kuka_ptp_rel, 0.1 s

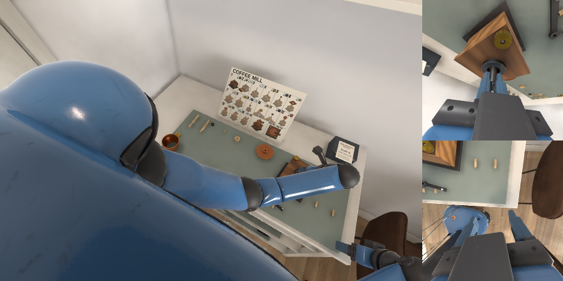R joints 20 -5 124 11 -108 -40, 415 -292 173, 23 11 -97, 43 -90 0, 69. L joints -37 33 64 -27 -94 -98, 587 -43 155, 31 34 -89, -74 68 0, 14. Torso joints 730. Base. Camera 82 47 882, 40 37 -84, 67 -74 0

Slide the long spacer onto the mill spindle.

L: PTP_REL {A1 -0.01, A2 0.00, A3 -0.21, A4 -0.04, A5 0.11, A6 0.09}
L: GRIP(26.4)
